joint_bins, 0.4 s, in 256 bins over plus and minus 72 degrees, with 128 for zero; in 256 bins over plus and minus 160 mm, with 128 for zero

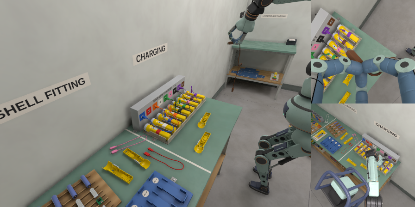R joints -42 6 82 -32 80 -139, 435 219 456, 37 -26 -89, -93 -13 -35, 0, tips 0 -9 131, 8 1 133, -8 1 133. Torso joints 268. Base. Camera 207 1292 679, 52 -67 -53, -80 -59 -4

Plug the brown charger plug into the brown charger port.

128 128 133 127 123 131 0 128 128 128 128 128 128 128 128 128 128 128 128 128
